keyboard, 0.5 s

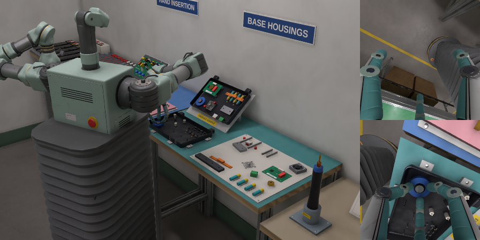R -125 892 1853, 0 100 0, 88 0 47, 34, tips 0 -25 146, 21 13 146, -22 12 147. L -609 670 1815, 0 100 0, 100 0 9, 142, tips 0 82 147, 71 -41 147, -71 -41 147. Base. Camera 1711, -1 44 90, 100 2 0

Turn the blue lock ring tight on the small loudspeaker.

R> f2 q40
